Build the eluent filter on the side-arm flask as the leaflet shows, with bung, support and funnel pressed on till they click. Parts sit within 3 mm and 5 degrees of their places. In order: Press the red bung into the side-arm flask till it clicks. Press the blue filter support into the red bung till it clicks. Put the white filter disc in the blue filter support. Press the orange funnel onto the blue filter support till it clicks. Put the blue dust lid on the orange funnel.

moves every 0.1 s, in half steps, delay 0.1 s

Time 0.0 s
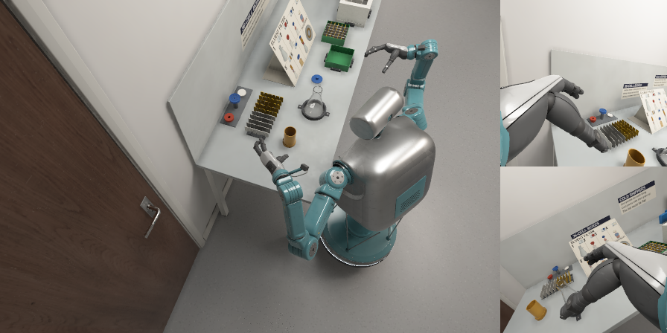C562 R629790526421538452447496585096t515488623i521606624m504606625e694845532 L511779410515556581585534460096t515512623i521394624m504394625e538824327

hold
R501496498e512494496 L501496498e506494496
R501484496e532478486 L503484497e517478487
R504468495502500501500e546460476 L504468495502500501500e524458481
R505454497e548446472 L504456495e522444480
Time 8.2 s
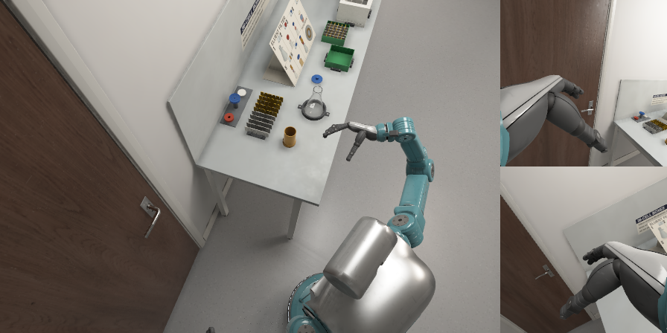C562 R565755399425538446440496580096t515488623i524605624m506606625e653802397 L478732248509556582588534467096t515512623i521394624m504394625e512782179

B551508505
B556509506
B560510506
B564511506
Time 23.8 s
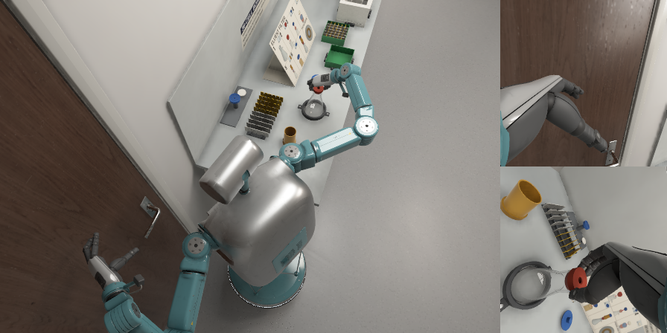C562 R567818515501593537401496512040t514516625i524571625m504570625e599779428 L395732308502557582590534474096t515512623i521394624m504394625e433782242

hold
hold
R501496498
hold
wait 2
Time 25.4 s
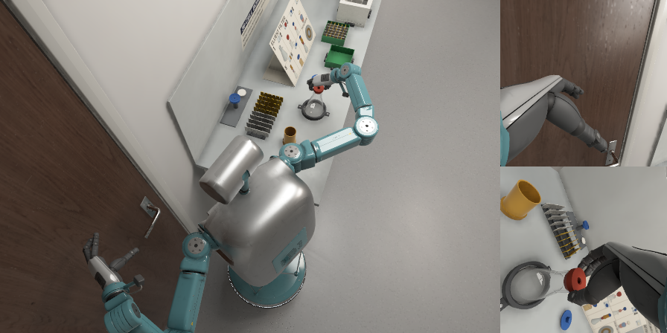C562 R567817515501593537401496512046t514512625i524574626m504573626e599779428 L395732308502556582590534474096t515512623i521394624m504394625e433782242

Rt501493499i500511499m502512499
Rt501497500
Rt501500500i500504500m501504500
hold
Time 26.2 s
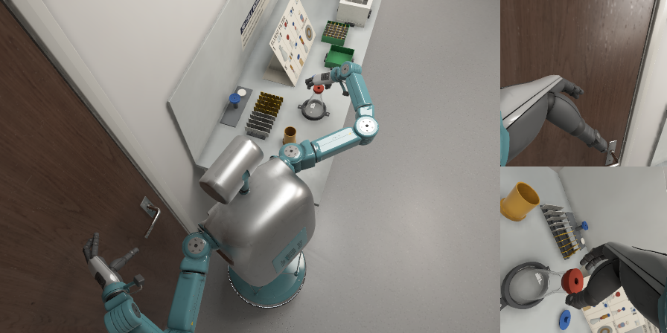C562 R567814515501593537401496512068t515505624i524589625m506589625e599778428 L395732308502556582590534474096t515512623i521394624m504394625e433782242

R421444515487486477500
R400454521485486476500
R389468523484484478500
R385480522486484485500
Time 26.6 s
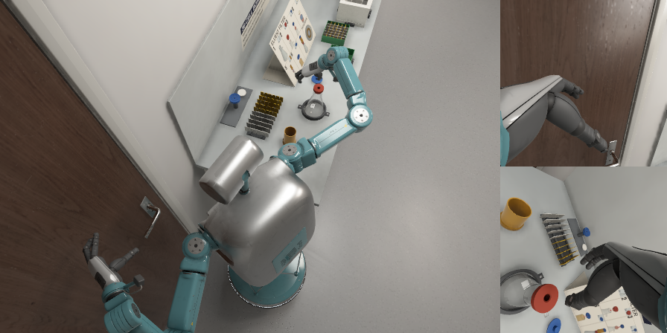C562 R553803517512595530401511502070t515504624i524590625m506590625e592774441 L395733308502556582590534474096t515512623i521394624m504394625e433782242

R383492521490482492500
R385502520492480497500
R386514518495476503500
R387522516497474508500
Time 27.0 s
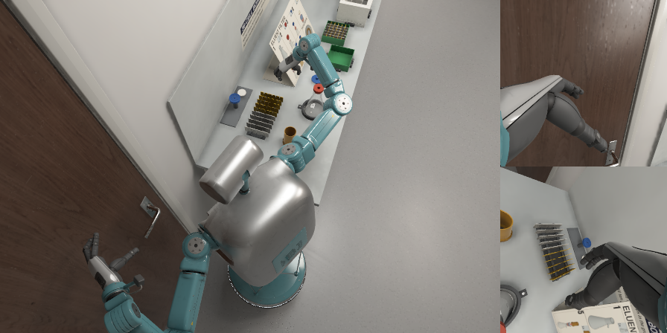C562 R529801521515596524402519488070t515504624i524590625m506590625e575782461 L395732308502556582590534474096t515512623i521394624m504394625e433782242

R390528513499474510500
R393534510500472513500e441518531
R394540508503470516500e448520522
R397546505504470518500
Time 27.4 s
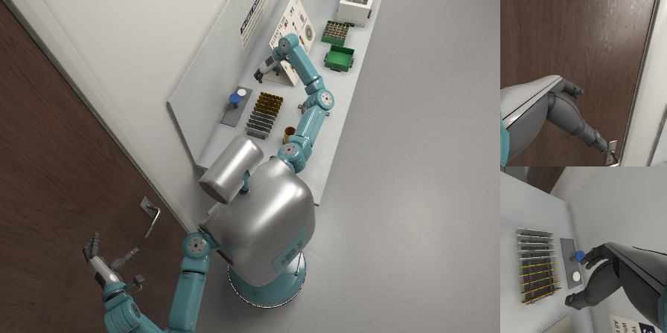C562 R506806523505597524406512470070t515504624i524590625m506590625e560788471 L395732308502557582590534474096t515512623i521394624m504394625e433782242

R398552503504468518500
R400554502506466519500
R403558499507466517500
R410560497508466515500
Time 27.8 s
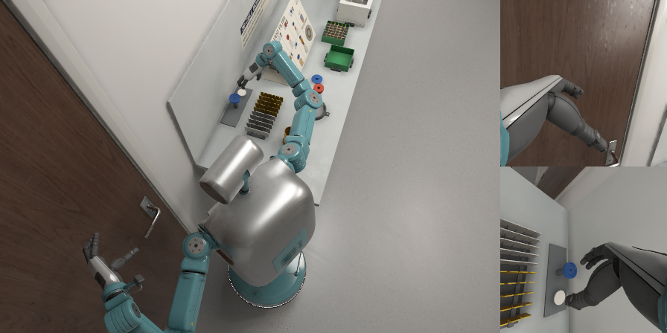C562 R484817524486596526414502449070t515504624i524590625m506590625e548794474 L395732308502556582590534474096t515512623i521394624m504394625e433782242

R425558496506470513500
R444552496506476508500
R467542497504484506500
R484532499
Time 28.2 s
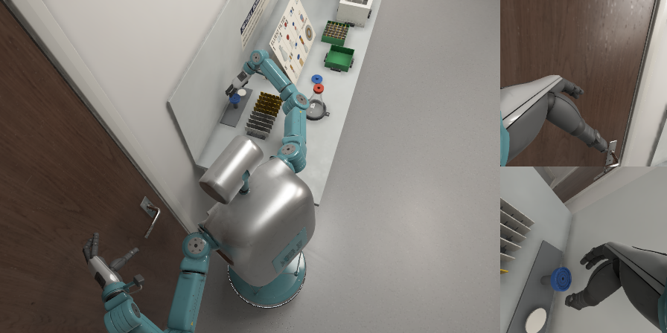C562 R467829523472593525427497431070t515504624i524590625m506590625e536800476 L394733308502557582590534474096t515512623i521394624m504394625e433782242

R496522501500498500500
R500512500
hold
hold
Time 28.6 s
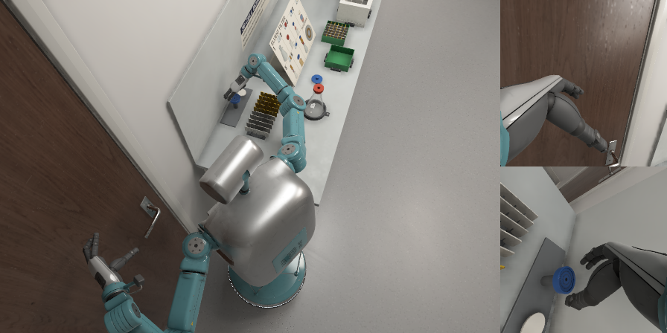C562 R465834523471592525430497429070t515504624i524590625m506590625e534802475 L395732308502556582590534474096t515512623i521394624m504394625e433782242

hold
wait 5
R500514500
R500526500
R500536500
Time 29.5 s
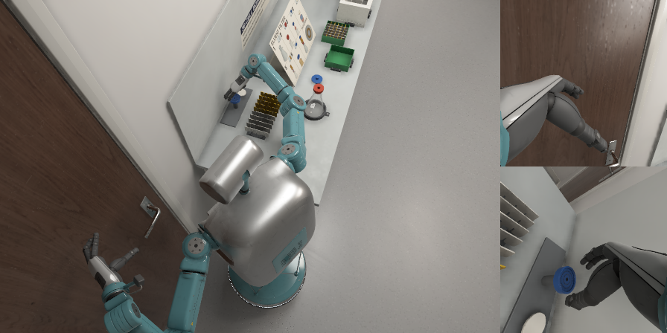C562 R465834523471592525430497429070t515504624i524590625m506590625e534802475 L395732308502556583590534474096t515512623i521394624m504394625e433782242

R502536501t500503500i500496500m500497500
R502528501t500506500i500494500m500495500
R500518500i500494500
R498508499t500505500i500494500m500495500
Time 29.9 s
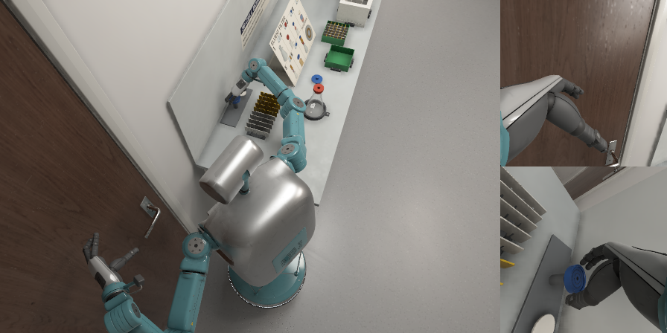C562 R466841523471592525430497429065t515507624i524586625m506587625e534805474 L395732308502556582590534474096t515512623i521394624m504394625e433782242

Rt500505500i500494500m500495500
Ri500494500m500495500
Rt500499500i500499500m501495500
Rm501499500
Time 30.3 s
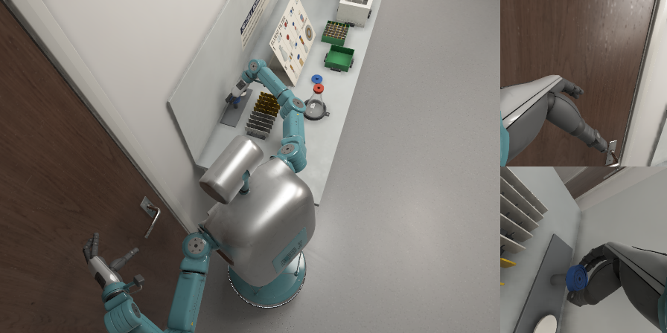C562 R465842523471592525430497429054t515512624i524580625m506581625e534805474 L395732308502556582590534474096t515512623i521394624m504394625e433782242

Rt501511499i499495500m500496499
Rt502523497i499490499m499492498
Rt502530494i498485498m499486497
hold
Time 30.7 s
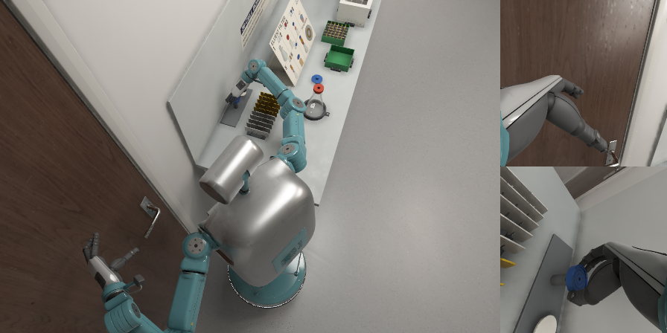C562 R465842523471592525430497429051t515513624i524579625m506580625e534805474 L395732308502556582590534474096t515512623i521394624m504394625e433782242

Rt502529494i498483497m500485496
hold
R500490500
R500474500
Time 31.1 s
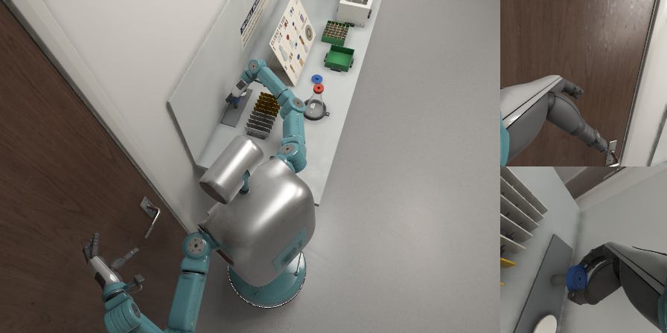C562 R465842523471592525430497429050t515514624i524579625m506579625e534805474 L395732308502556582590534474096t515512623i521394624m504394625e433782242

R500452500
R500432500
R509418503500506500500
R523408506499518502500e532462505
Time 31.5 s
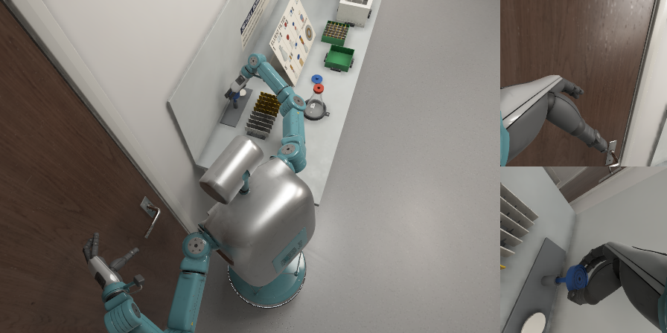C562 R465831523471592525430497429050t515514624i524579625m506579625e534802475 L395732308502556582590534474096t515512623i521394624m504394625e433782242

R542404508499528502500
R557406511500534500500
R566412512500536500500
R570416511500536500500t501530494m501486497
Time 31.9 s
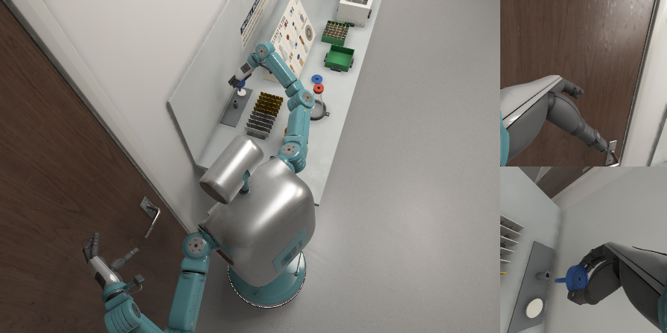C562 R475812525476592531417497445050t515513624i524579625m506579625e543794476 L395732308502556583590534474096t515512623i521394624m504394625e433782242

R575418511500536500500
R577422509500536500500
R580424506500538500500
R583428505500538500500
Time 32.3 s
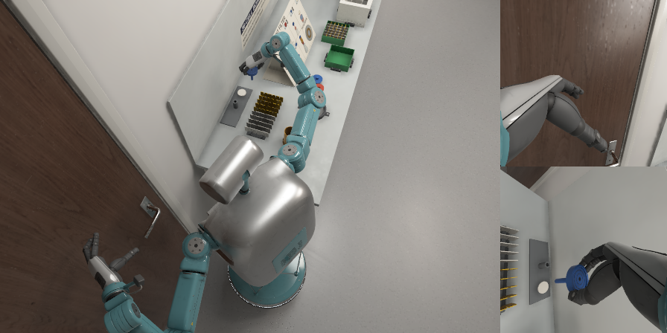C562 R491795528485592536405497469050t514514624i524578625m507579625e553788473 L395732308502556582590534474096t515512623i521394624m504394625e433782242

R585430504500538500500
R586432502500538500500
R590438497500538500500
R593442494500538500500
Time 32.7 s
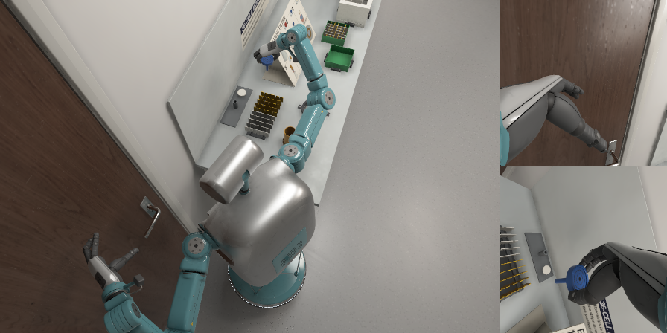C562 R509781529495592539400497496050t514514624i524578625m507579625e562783470 L395732308502556582590534474096t515512623i521394624m504394625e433782242

R596448490500538500500
R597456487500538500500
R600468479500538500500
R602480473500536500500
